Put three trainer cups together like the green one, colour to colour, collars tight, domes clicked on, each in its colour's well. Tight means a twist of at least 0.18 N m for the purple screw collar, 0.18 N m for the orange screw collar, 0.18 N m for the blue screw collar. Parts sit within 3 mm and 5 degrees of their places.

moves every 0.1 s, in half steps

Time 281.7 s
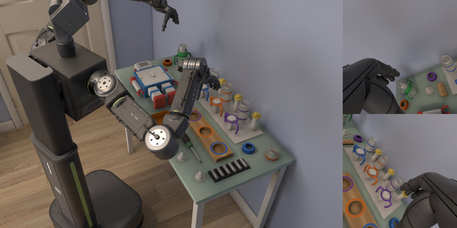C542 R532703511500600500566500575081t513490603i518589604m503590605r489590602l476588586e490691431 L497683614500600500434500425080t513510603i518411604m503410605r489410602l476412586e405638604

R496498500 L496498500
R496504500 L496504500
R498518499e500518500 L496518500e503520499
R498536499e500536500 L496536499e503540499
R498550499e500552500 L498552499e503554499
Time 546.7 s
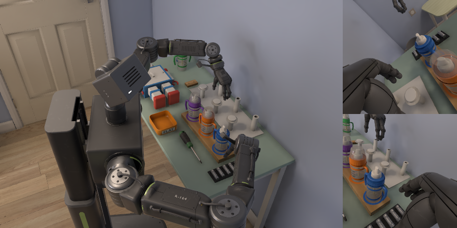C542 R555735462469592524560499580081t513493604i518585606m503586605r490586602l477585587e533689363 L555736553500600500442500582074t513504605i520417606m505417605r492466555l482467550e470692574

R438498391471494465500e447452421 L499534568500462500500
R438498391472494463500 L498526544503474499500
R439500394472494463500 L498514521
R443506404473494466500
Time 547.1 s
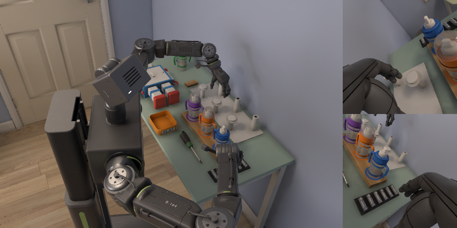C542 R546735444489599509558499581081t513493604i518585606m503586605r490586602l477585587e523682349 L554740561500600500432500573074t513504605i520417606m505417605r492466555l482467550e467694574

R452510419477494472500
R469510447484496481500
R483506472
hold
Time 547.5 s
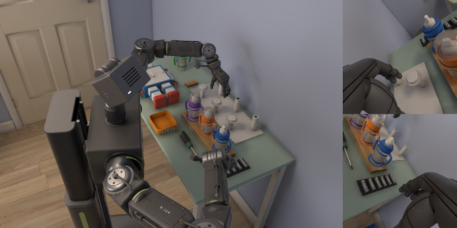C542 R542736436500600501556499583081t513493604i518585606m503586605r490586602l477585587e517682342 L555740561500600500431500573074t513504605i520417606m505417605r492466555l482467550e467694574

hold
R497500497
hold
B499502500
B497509500
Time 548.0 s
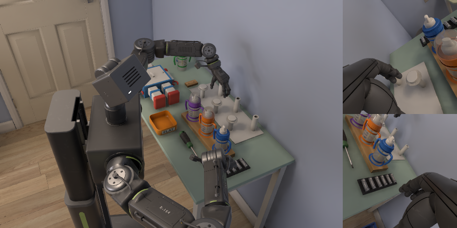C542 R542736435500600500556500583081t513493604i518585606m503586605r490586602l477585587e517682342 L554740561500600500431500573074t513504605i520417606m505417605r492466555l482467550e466694575

B493518500
B490527500
B487536500
B484544500
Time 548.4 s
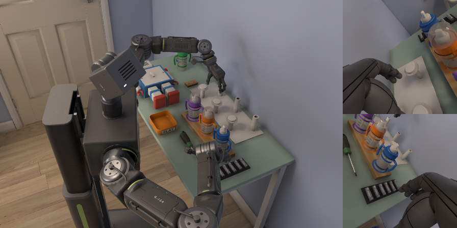C542 R536736446500600500556500583081t513493604i518585606m503586605r490586602l477585587e512682353 L549740571500600501431500573074t513504605i520417606m505417605r492466555l482467550e461694585

B481550499
B479555499
B478559500
B477562500
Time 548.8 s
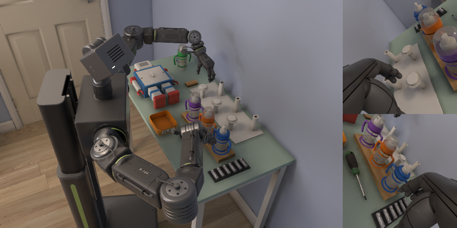C542 R525736469500600500556500583081t513493604i518585606m503586605r490586602l477585587e500682376 L538740594500600501431500573074t513504605i520417606m505417605r492466555l482467550e450694608

B477563500
B477562499
B478560499
B479557500
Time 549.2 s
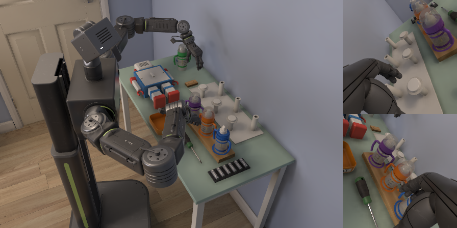C542 R512736496500600500557500582081t513493604i518585606m503586605r490586602l477585587e487682402 L526740621500600500432500573074t513504605i520417606m505417605r492466555l482467550e438694635

B481552500
B483545500
B486538500
B489531500
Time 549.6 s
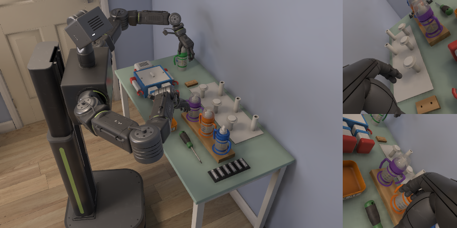C542 R503736515500600500557500582081t513493604i518585606m503586605r490586602l477585587e478682421 L516740641500600500432500573074t513504605i520417606m505417605r492466555l482467550e428694654

R500500496 B492522499
B495512500
hold
hold
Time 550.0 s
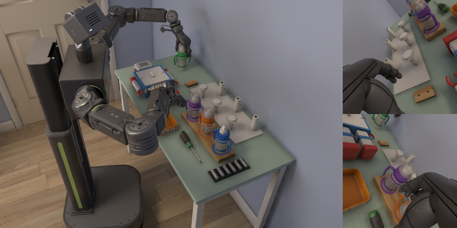C542 R500736522500600500557500582081t513493604i518585606m503586605r490586602l477585587e475682428 L513740647500600500432500573074t513504605i520417606m505417605r492466555l482467550e426694660

hold
hold
hold
L498466510500488500500
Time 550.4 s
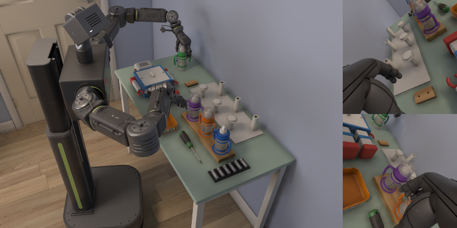C542 R500736521500600500557500582081t513493604i518585606m503586605r490586602l477585587e475682428 L513740646500600500432500573074t513504605i520417606m505417605r492466555l482467550e425694660

L500436522500474500500
L499426551500462500500
L499440584500456500500
L500470610500452500500
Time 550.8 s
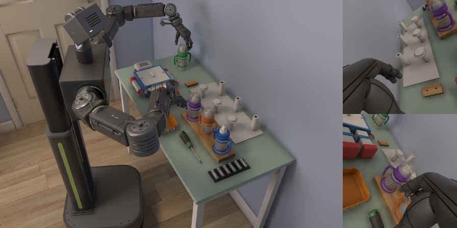C542 R500736521500600500557500582081t513493604i518585606m503586605r490586602l477585587e475682428 L514731654500600500420500560074t513504605i520417606m505417605r492466555l482467550e423693661

L500496625500450500500
L501520629500450500500
L501536629500450500500
L500550625502448501500
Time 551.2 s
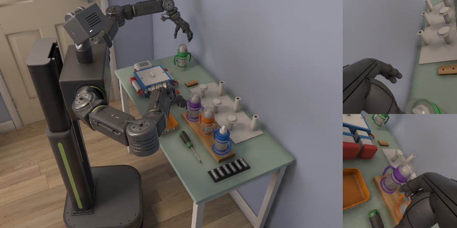C542 R500736521500600500557500582081t513493604i518585606m503586605r490586602l477585587e475682428 L514732674500600499407500535074t513504605i520417606m505417605r492466555l482467550e424694661

L500564618503448499500
L500580608503448499500e526508493
L499596594503448499500
L500610575503448499500
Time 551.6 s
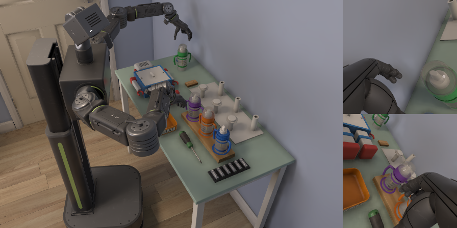C542 R500736521500600500557500582081t513493604i518585606m503586605r490586602l477585587e475682428 L514744692500600498400500507074t513504605i520417606m505417605r492466555l482467550e427695660

L499618558504450500500
L498618538503454499500
L497606523502458501500
L497574507502472501500
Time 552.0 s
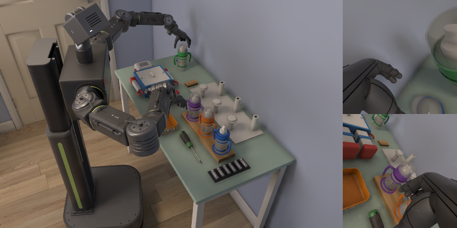C542 R500736521500600500557500582081t513493604i518585606m503586605r490586602l477585587e475682428 L515763700500600499402500480074t513504605i520417606m505417605r492466555l482467550e431700659

hold
hold
L499502497501498498500
hold
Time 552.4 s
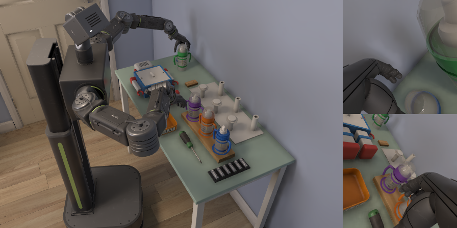C542 R500736521500600500557500582081t513493604i518585606m503586605r490586602l477585587e475682428 L514768701500600500403500474074t513504605i520417606m505417605r492466555l482467550e432701659

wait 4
L499496497
hold
hold
L497512497
L495528496t500498500i500501500m500503500
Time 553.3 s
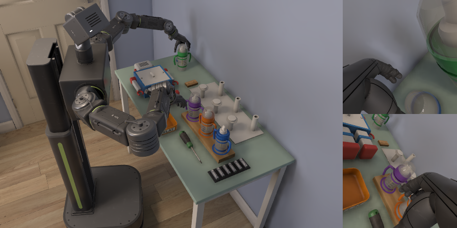C542 R500736521500600500557500582081t513493604i518585606m503586605r490586602l477585587e475682428 L515768701500600500404500474074t513504605i520417606m505417605r492466555l482467550e432701659

L497548497t500496500i500503500m500505500
L497560497t500496500m500505500
L497556497t500496500i500503500m500505500
L496544499t499496500i500503500m500505500
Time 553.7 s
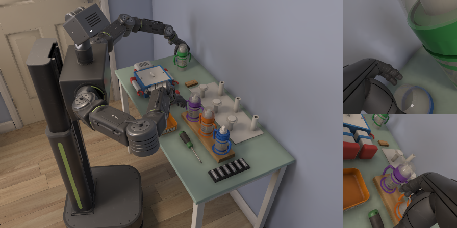C542 R500736521500600500557500582081t513493604i518585606m503586605r490586602l477585587e475682428 L514777701500600499404500474065t513499605i520421606m505423605r492466555l482467550e434705658

L496528499t499496500m500505500
L498514499t500496500i500503500m500505500
L499506497t500496500m500505500
Li500503500m500505500
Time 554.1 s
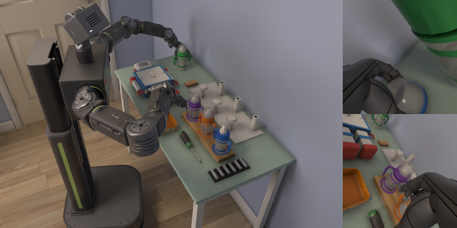C542 R500736521500600500557500582081t513493604i518585606m503586605r490586602l477585587e475682428 L514781701500600499404500474056t513495605i520424606m505429605r492466555l482467550e436707657

Lt500496500m500505500
Lt500501500i500502500m500499500
Li500503500m500499500
hold
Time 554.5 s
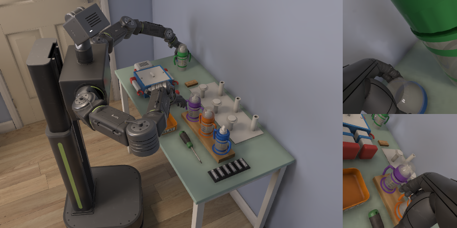C542 R500736521500600500557500582081t513493604i518585606m503586605r490586602l477585587e475682428 L514781701500600500404500474054t513495605i520428606m505429605r492466555l482467550e436708657

Li500503500
Li500503500
hold
Li500499500
Lt500494500i500501500m500503500
Lt500488500i500504500m500506499r500500498l501500498
Lt501484499i499507499m500508498
Lt501486499r500500497
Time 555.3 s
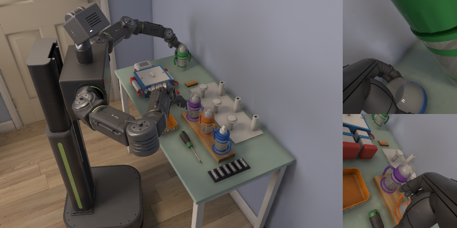C542 R500736521500600500557500582081t513493604i518585606m503586605r490586602l477585587e475682428 L514781701500600500404500474050t513493605i520430606m505430605r492466554l482467548e436708657

L499492497t501485499i499508499m500509499l500500498
L499460497502502501500r500500498e496472505
L499420497500506500500r500500498l500500498e481460510
L499384497500508500500r500500498l501499498e471450514
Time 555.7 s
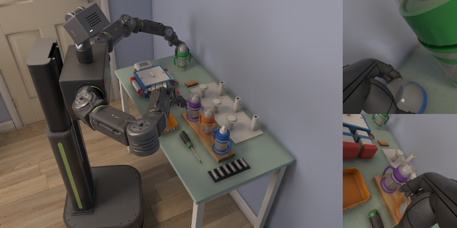C542 R500736521500600500557500582081t513493604i518585606m503586605r490586602l477585587e475682428 L515777701500600500403500475048t513492605i519431605m505432605r492466551l482467546e435704658

L497364497500510500500e465452512
L497356492500510500500t500485498r500500498l500500498
L500354485500512500500
R499500497 L503358471500512500500
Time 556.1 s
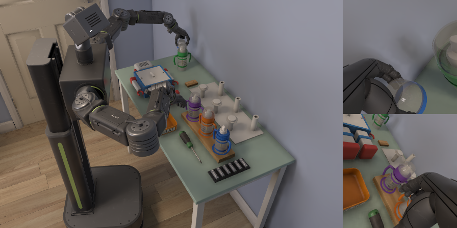C542 R500736521500600500557500582081t513493604i518585606m503586605r490586602l477585587e475682428 L515754700500600500402500481047t513492605i519431605m505432605r492466549l482466544e429697660

L506362453500512500500r500499499l500499499
L510374431500512500500
L514388411500512500500
L519410391500512500500
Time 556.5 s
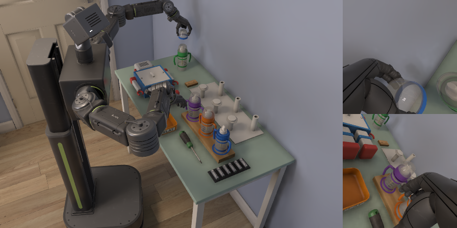C542 R500736521500600500557500582081t513493604i518585606m503586605r490586602l477585587e475682428 L516734690500600500401500487047t512491604i519431605m505432605r492466548l482466543e424693660

L523428376500512500500r499499499l500499500e496482499
L525452366500512500500e505480498
L525468360499512502500
L527484356497512501500
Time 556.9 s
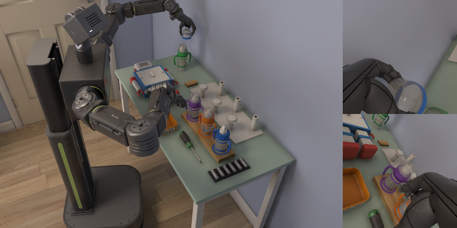C542 R500736521500600500557500582081t513493604i518585606m503586605r490586602l477585587e475682428 L521724670500600501400500494047t512491604i519431605m505432605r491465547l482465543e424690660

L528492354497512501500
L528496352498512499500
L526496351498512499500
L526498353498512499500e550474483
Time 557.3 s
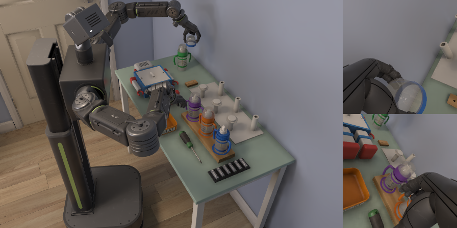C542 R500736521500600500557500582081t513493604i518585606m503586605r490586602l477585587e475682428 L526723647500600500400500500047t512491604i519431605m505432605r491465547l482465543e429688659

L526498353498512499500e554466478
L526496353500512500500e562466473
L525498355500512500500e569468467
L527498356500512500500e573470462
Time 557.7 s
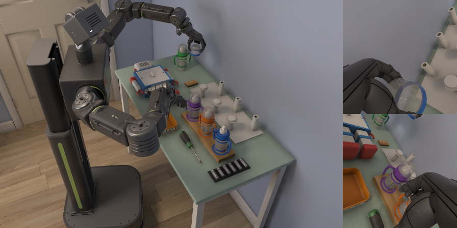C542 R500736521500600500557500582081t513493604i518585606m503586605r490586602l477585587e475682428 L531723623500600501400500507047t512491604i519431605m505432605r491465547l482465543e438682655

L527498356498514499500e576466455
L525496355498514499500e578468449
L525496355498512499500
L525496355498512499500
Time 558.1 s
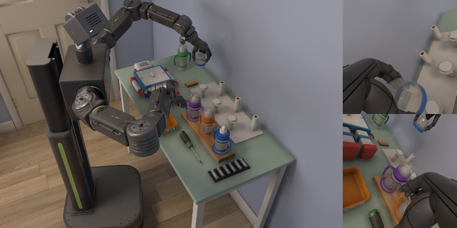C542 R500736521500600500557500582081t513493604i518585606m503586605r490586602l477585587e475682428 L535723600500600500401500514047t512491604i519431605m505432605r491465547l482465543e451677647

L527498356498512499500
L527498356500512500500e582478418
L527496356500512500500e578478411
L525498355498512499500e574482405
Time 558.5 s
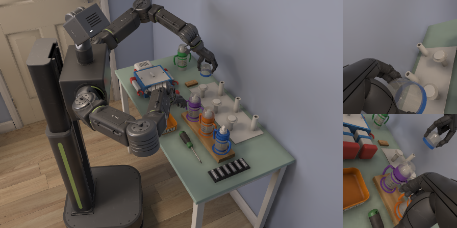C542 R500736521500600500557500582081t513493604i518585606m503586605r490586602l477585587e475682428 L540722576499600500402499520047t512491604i519431605m505432605r491465547l482465543e464673635

L525498355498512499500e569488401
L524496357499512497500e565492395
L526496358499512497500e560498391
L526496358499512497500e554502386
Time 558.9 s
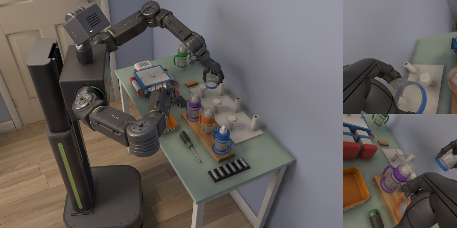C542 R500736521500600500557500582081t513493604i518585606m503586605r490586602l477585587e475682428 L545722552500600500404500527047t512491604i519431605m505432605r491465547l482465543e475671618

L526500358498512499500
L526502358498512499500
L526508358498512499500
L525518360499512497500
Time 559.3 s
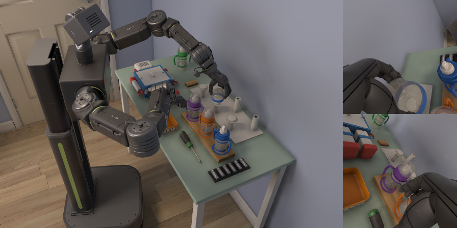C542 R500736521500600500557500582081t513493604i518585606m503586605r490586602l477585587e475682428 L550723529499600500406499533047t512491604i519431605m505432605r491465547l482465543e483674598

L523530365499512497500
L522550380499510497500e518574378
L518570400499510497500e513594396
L512586436499508497500e510600431
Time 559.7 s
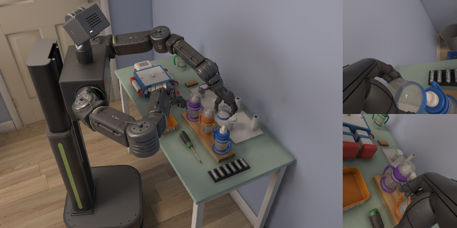C542 R500736520500600500557500582081t513493604i518585606m503586605r490586602l477585587e475682428 L554730508499600500408499540047t512491604i519431605m505432605r491465547l482465543e487684578

L507592466e507598462
L502568490
hold
hold
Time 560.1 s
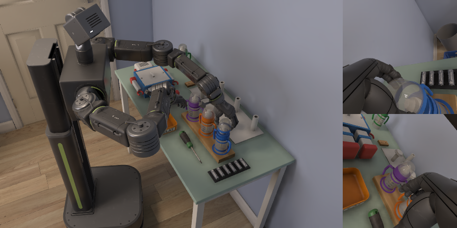C542 R500736521500600500557500582081t513493604i518585606m503586605r490586602l477585587e475682428 L555742503500600500409500541047t512492604i519431605m505432605r491465547l482465543e487696573

hold
hold
hold
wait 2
L498500506
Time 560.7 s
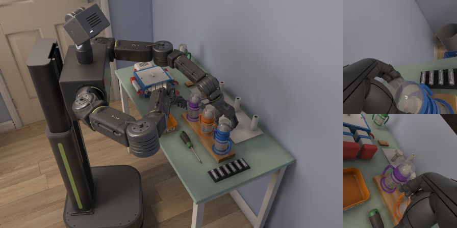C542 R500736521500600500557500582081t513493604i518585606m503586605r490586602l477585587e475682428 L555742503500600500409500541050t512493604i520431605m505431606r491465547l482465543e487696574

L497500507
hold
hold
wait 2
L496502505
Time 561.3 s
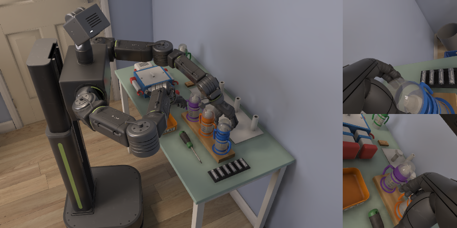C542 R500736521500600500557500582081t513493604i518585606m503586605r490586602l477585587e475682428 L555742504500600500409500541050t512493604i520431605m505431606r491465547l482465543e488696574

L495508507500502500500
L495512507
L496514505
L497518503
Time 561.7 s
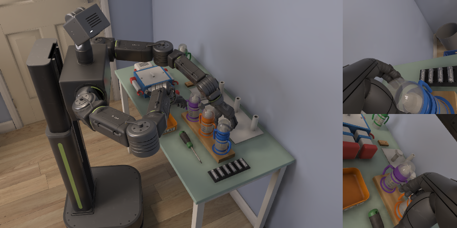C542 R500736521500600500557500582081t513493604i518585606m503586605r490586602l477585587e475682428 L555744505500600500409500542050t512493604i520431605m505431606r491465547l482465543e488697575

L497520503
L497522503
L497518503
L497512503
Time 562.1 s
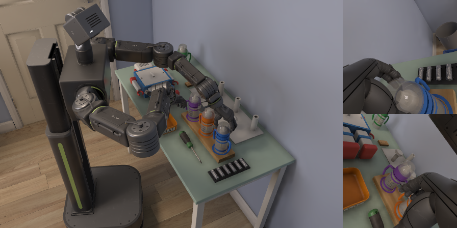C542 R500736521500600500557500582081t513493604i518585606m503586605r490586602l477585587e475682428 L555748505500600500409500542050t512493604i520431605m505431606r491465547l482465543e488699575

hold
hold
Li500507500m500509498r500499499
hold
hold
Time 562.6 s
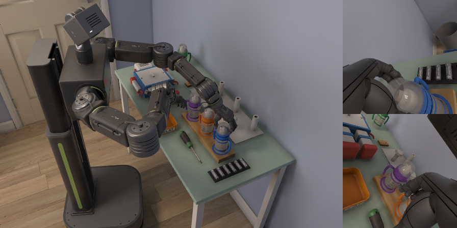C542 R500736521500600500557500582081t513493604i518585606m503586605r490586602l477585587e475682428 L555748505500600500409501542050t512493604i520430605m505431605r491464547l482465543e488700575

L497508501
L497514501
L497522501
L497526503
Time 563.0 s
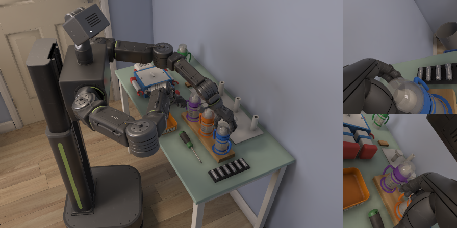C542 R500736521500600500557500582081t513493604i518585606m503586605r490586602l477585587e475682428 L555749505501600499409501542050t512493604i520430606m505431605r491464547l482465543e488700575

L499526504
L497526503
L497526503
hold
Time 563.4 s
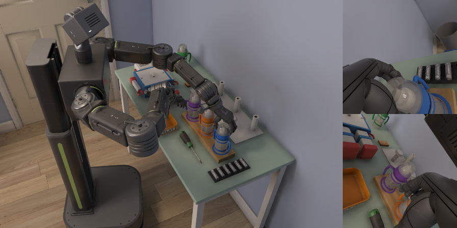C542 R500736521500600500557500582081t513493604i518585606m503586605r490586602l477585587e475682428 L555750505501600499409501542050t512493604i521430605m505430604r491464547l482465543e488701575

hold
hold
L497512501
L497502501
L497494501
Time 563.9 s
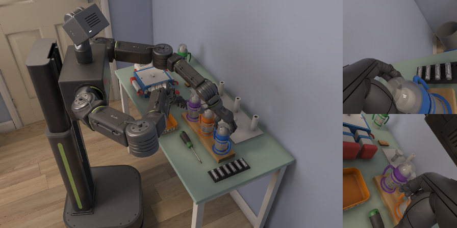C542 R500736521500600500557500582081t513493604i518585606m503586605r490586602l477585587e475682428 L555750505501600499409501542050t512493604i521430605m505430605r491464547l482465543e488701575

L497488503
L497484503
L497482503
L495484502
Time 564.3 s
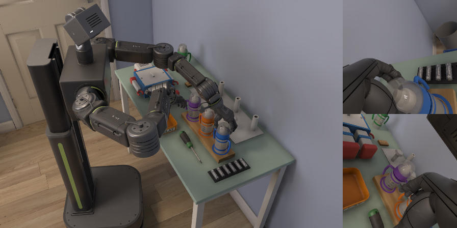C542 R500736521500600500557500582081t513493604i518585606m503586605r490586602l477585587e475682428 L555748505500600500409500542050t512494604i521430606m505431605r491464547l482465543e488700575

hold
hold
hold
L497504501
L497510501t501487500i499505500m500506499
